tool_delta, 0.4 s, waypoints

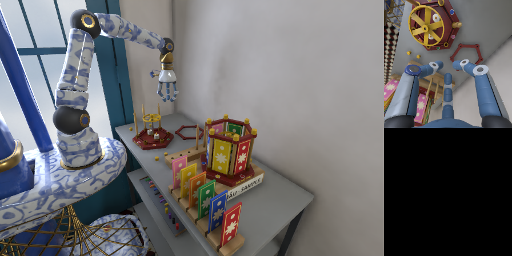R -119 306 933, -1 100 0, 80 1 60, 23, tips 0 -19 146, 17 10 146, -17 10 146. Base. Camera 542, 1 46 89, 100 -2 0

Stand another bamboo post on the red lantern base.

R337516517500500494499t500500500i500500500m500500500 B500500500
